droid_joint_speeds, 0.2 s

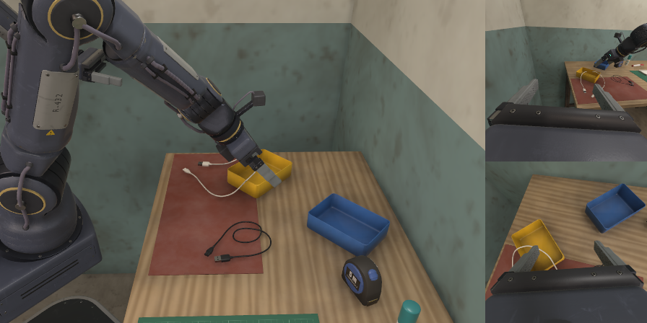R joints 43 11 25 122 88 -25 87, 452 -404 101, 53 -31 -79, -52 -85 -2, 110. L joints -6 16 -9 131 104 51 22, 446 53 207, 54 -82 -19, -84 -54 -5, 110. Torso joints 466. Camera -142 -826 577, 65 53 -54, 63 -77 1

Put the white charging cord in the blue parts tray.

[-0.83, 0.33, -0.08, -0.08, 0.14, -0.96, 0.94, 0.00, 0.00, 0.01, 0.00, 0.00, 0.01, 0.00, -0.01, 0.00, 0.002]
